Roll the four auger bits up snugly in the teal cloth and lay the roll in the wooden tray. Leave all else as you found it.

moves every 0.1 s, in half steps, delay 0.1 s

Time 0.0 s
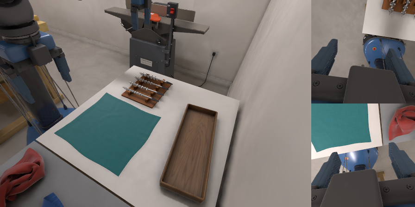C543 R428567337500600500450500414094e358523371 L480566465500600500450500414094e405531480

hold
B501500500
B504499500
R500500500 L500500500 B508498500
B513497500
B517496500
B520494501
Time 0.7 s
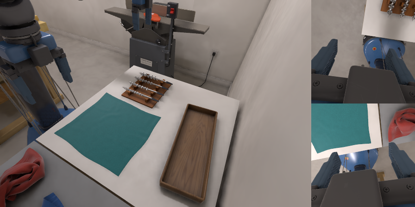C543 R431566334500600500450500414094e362523367 L482566463500600500450500414094e409531476

B523493501
B526493501
B528493500
B530493500
B531492501
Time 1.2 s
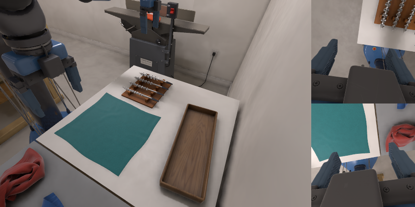C543 R442567324500600500450500413094e372523357 L493566452500600500450500413094e420531466

B532492501
B532492501
B531492501
B530492501
B529493500
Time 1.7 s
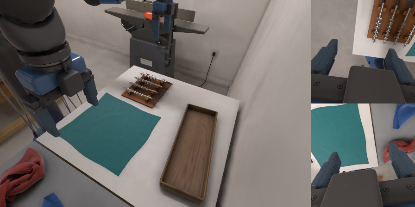C543 R456567311500600500450500413094e386523344 L506566440500600500450500413094e432531453

B527493500
B525493501
B522494501
L498498501 B519496500
B515496500
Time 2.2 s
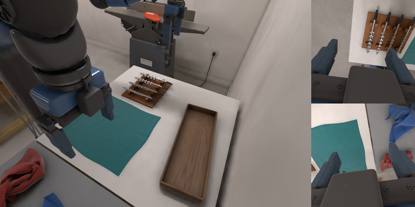C543 R466567301500600500450500413094e396523334 L517566430500600500450500413094e442531444

B511497500
B507498500
B503499500
hold
hold
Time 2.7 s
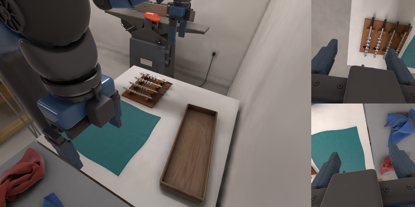C543 R469567298500600500450500413094e398523332 L520566427500600500450500413094e445531441

hold
hold
hold
hold
R500506500e500508500 L500506500e500508500
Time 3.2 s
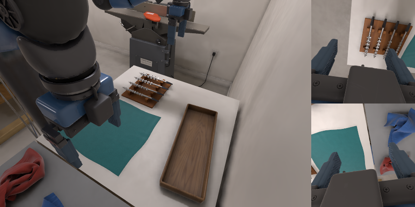C543 R469567298500600500450500413094e398523332 L520566427500600500450500413094e445531441

R498520501e500522500 L498520501e500522500
R498536501e500536500 L498536501e500536500
R500548500e498542501 L500548500e498542501
R500552500e498542501 L500552500e498542501
R500544500e500540500 L500544500e498540501
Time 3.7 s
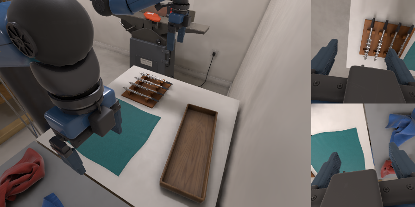C543 R469576298500600500450500413094e398532332 L519575427500600500450500413094e444540442

R500538500e500540500 L500538500e500540500
R500536500e500540500 L500536500e502540499
R500528500e502538499 L498528501e504538499
R500512500e502524499 L498512501e504524499
hold
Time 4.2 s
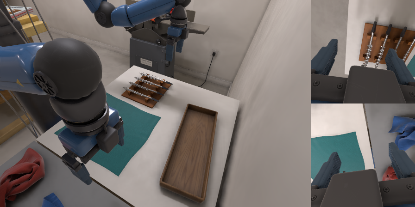C543 R469586298500600500450500413094e398542332 L519585427500600500450500413094e445550441

hold
hold
hold
R489506506500484500494 L480516502500500500460
R480512511500468500500 L458534505500500500460
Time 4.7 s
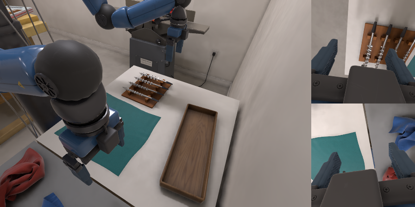C543 R469586298500600500452500412094e397543332 L519585427500600500450500413094e443551442

R470520518500454500500 L436548510500500500460
R463522522500442500500 L421556510
R459524524500436500500 L420562511500498500460
R461524521500436500500 L432564509500498500468
R461526521500436500500 L458558505
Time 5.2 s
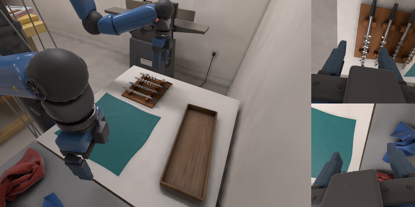C543 R460592304500600500501500400088e388550337 L500600430500600500451500413048e422559446

R461528523500434500500 L482548502
R463528522500434500500 L494528502
R463526522500434500500
R461526523501436502500
R463528522501436502500
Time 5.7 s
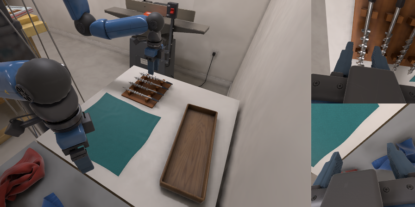C543 R449599310500600500560500420088e376556343 L496609430500600500451500413038e419560446

R468534519500444500500
R474542519500454500500
R486546515500474500500
R496544508500492500500
R499528504
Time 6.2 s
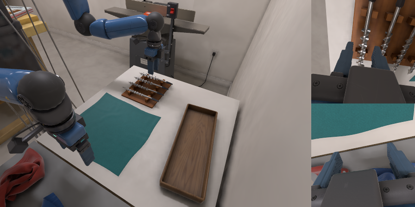C543 R443610315500600500587500450088e370559346 L496609430500600500451500413038e419560446

hold
hold
hold
hold
L499522498
L501542497
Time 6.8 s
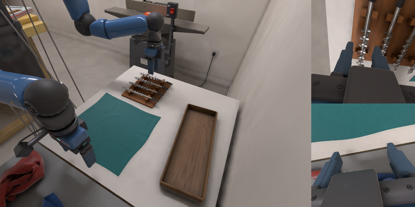C543 R443612315500600500587500450088e369559347 L496609430500600500451500413038e418560446

L502544499
L502534499
L500520500
hold
hold
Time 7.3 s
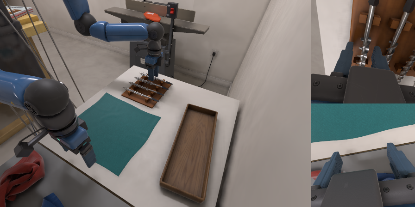C543 R443612315500600500587500450088e369559347 L497618430500600500451500413038e418560446

L500498500499500498462
hold
hold
hold
hold
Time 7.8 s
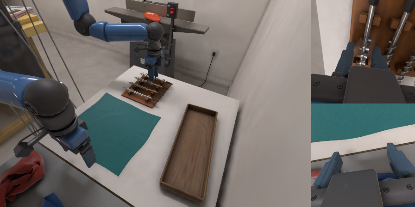C543 R443612315500600500587500450088e369559347 L497618430501600500451500413021e418560446

hold
hold
hold
L498500501500500500514
hold
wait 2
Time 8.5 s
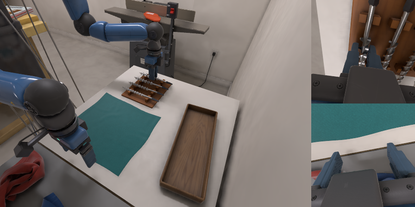C543 R443612315500600500587500450088e369559347 L496618430501600500451500413032e418560446

hold
hold
L500486500
L500464500
L493452485
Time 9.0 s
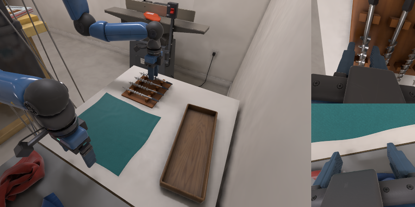C543 R443612315500600500587500450088e369559347 L496615430501600500451500413032e418560446

L479454461
L462470434501500502506
L452488415
L449500407
L449504407
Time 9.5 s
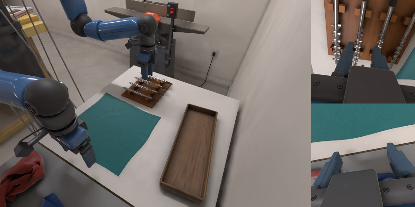C543 R443612315500600500587500450088e369559347 L486608411500600501451501413038e414561444

L455504420
L466504440
L480502462
L493500483
hold
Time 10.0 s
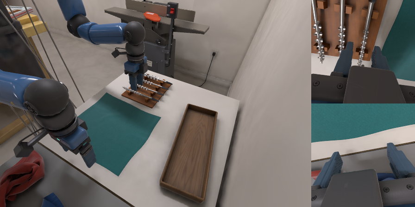C543 R443612315500600500587500450088e369559347 L478609397500600500451500413038e413561441

hold
L500522500
L500542500
L498544501
L498534501
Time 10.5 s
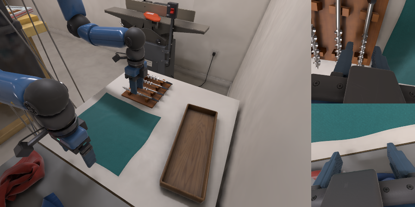C543 R443612315500600500587500450088e369559347 L478616397500600500451500413038e412561442

L500520500
hold
hold
L500498500499498498462
hold
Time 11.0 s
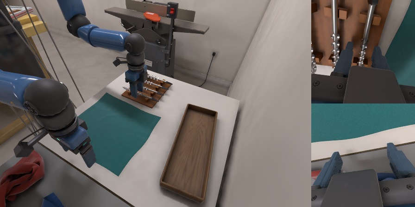C543 R443612315500600500587500450088e369559347 L478618397500600500452500412038e412561442

L498500501500500500500
hold
hold
hold
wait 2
L500478500500504500500
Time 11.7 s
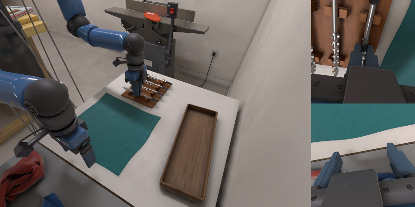C543 R443612315500600500587500450088e369559347 L478618397500600500452500412011e412561442

L499458498500512500500
L493454483500530500500
L483464466500546500500
L475480447500556500500
L469492436501560502500
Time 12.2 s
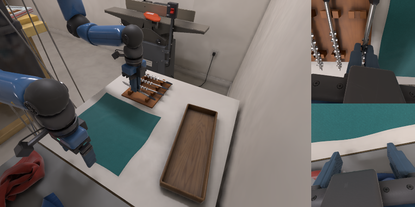C543 R443612315500600500587500450088e369559347 L476609392501600500430500429011e413561440

L467500431501562502500
L466502427500562500500
L464502426498560501500
L464500426498560501500
L464502427500562500500
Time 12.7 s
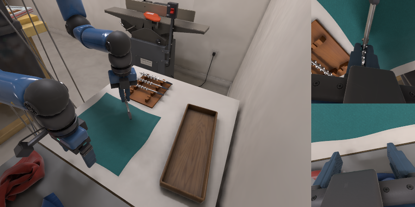C543 R443612315500600500587500450088e369559347 L466610372500600500402500480011e415559432

L467506431500562500500
L472516438498562501500
L476528451498558501500
L485542473498550501500
L495548491498538501500
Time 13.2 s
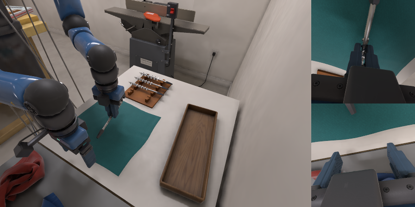C543 R443613315500600500587500450088e369559347 L458615355500600500407500538011e417557423

L500542500500522500500
L501530502
L501516502
hold
hold
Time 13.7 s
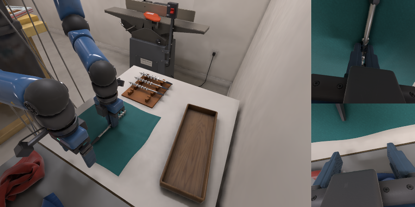C543 R443612315500600500587500450088e369559347 L458623355500600500414500550011e417556423

hold
hold
hold
L498498501
hold
hold
hold
L500500500500500500511
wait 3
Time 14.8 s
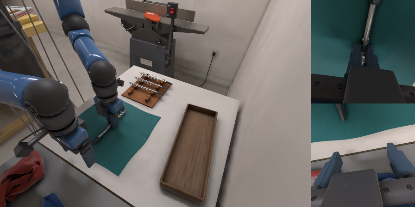C543 R443612315500600500587500450088e369559347 L458623355500600500413500550018e417556423

hold
hold
L501486502
L501462502500498500500
L501442504500484500500
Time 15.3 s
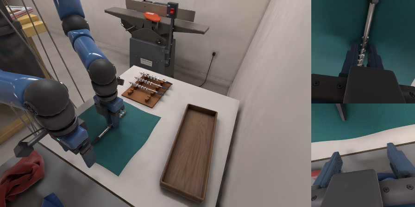C543 R443612315500600500587500450088e369559347 L458620355500600500413500549022e417557423

L504430511500460500500
L514440531500444500516
L527468552500438500500
L536490573500436500500
R500500500 L539500582500436500500
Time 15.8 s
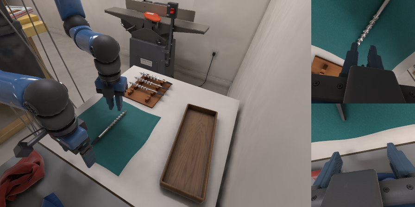C543 R443612315500600500587500450088e369559347 L464607366500600499400500501022e416558430

L543502587500436500500
L543502587502436499500
L542502585502436499500
L542502585500438500500
L541502588500438500500
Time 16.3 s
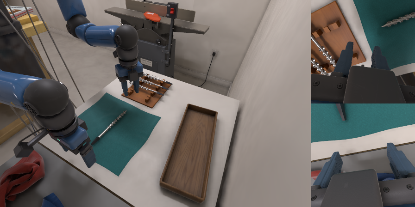C543 R443613315500600500587500450088e369559347 L476608390500600499418500443038e413561440

L542502585502438499500
L536502573502446499500
L526502555500460500500
L517502534500476500500
L507500515502490499500
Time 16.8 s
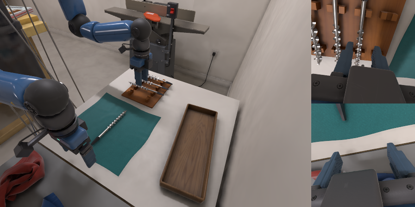C543 R443613315500600500587500450088e369559347 L484609408500600499451499413038e413561444

hold
hold
hold
hold
L502520499
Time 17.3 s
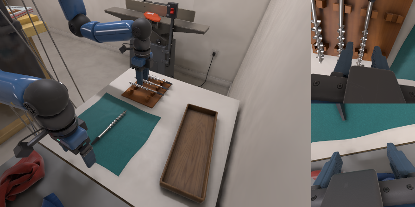C543 R443613315500600500587500450088e369559346 L484609408500600500451500413038e413561444

L502542499
L500544500
L498534501
L498520501
hold
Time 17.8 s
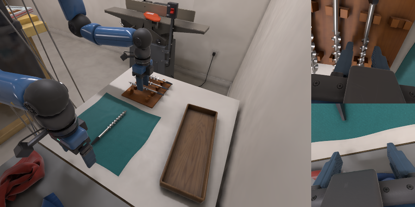C543 R443613315500600500587500450088e369559347 L484618408500600500451500413038e413561444

hold
L500498500500500500462
hold
hold
hold
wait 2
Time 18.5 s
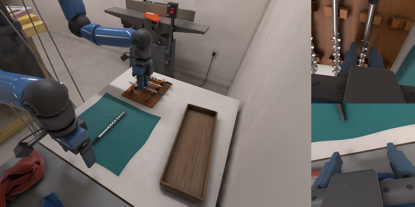C543 R443613315500600500587500450088e369559347 L484618408500600500451500413013e413561444

hold
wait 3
L500476500500504500500
L499456496500512500500
L493454477500528500500
L483464455500544500500
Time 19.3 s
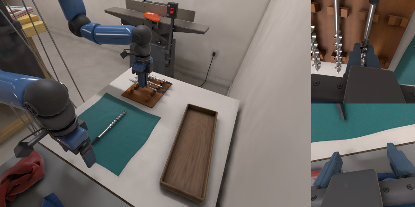C543 R443613315500600500587500450088e369559347 L484612407500600500445500416013e413561443

L474480431500556500500
L469496416500560500500
L466502408500562500500
L465500404498562501500
L465500404498562501500
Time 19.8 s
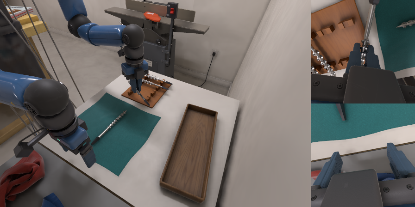C543 R443613315500600500587500450088e369559347 L476609386500600501409501458013e416560436

L465502404498562501500
L465502404498562501500
L466504408500562500500
L469510417500560500500
L476522430498558501500
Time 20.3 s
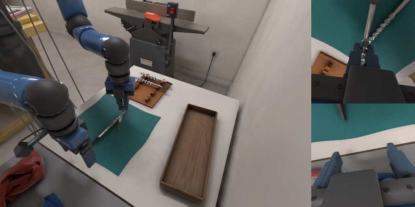C543 R443613315500600500587500450088e369559347 L467610360500600501401500517013e420556423

L485540459498550501500
L493552485498538501500
L499548498498522501500
L501534502
L501516502
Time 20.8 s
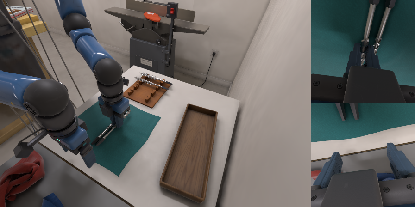C543 R443613315500600500587500450088e369559347 L464622352499600500414500550013e421554419

hold
hold
L500500500500500500510
L500500500500500500508
hold
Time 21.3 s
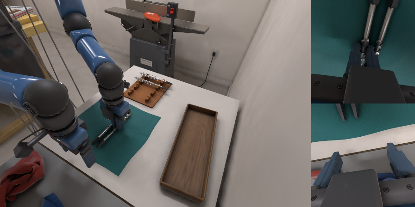C543 R443613315500600500587500450088e369559347 L464623352500600500414500550013e421554419

hold
L500494500
L500474500500498500500
L501450504500492500500
L505434515500472500500
